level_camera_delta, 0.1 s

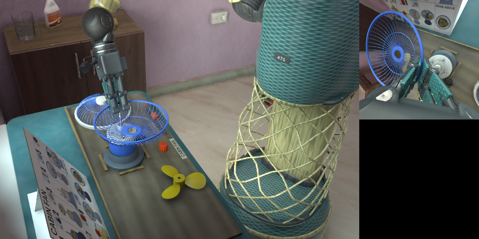R -159 633 920, 23 88 -42, -43 48 76, 6. Camera 864, 1 59 81, 100 -2 0

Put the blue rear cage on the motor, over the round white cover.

R476481556500500500494
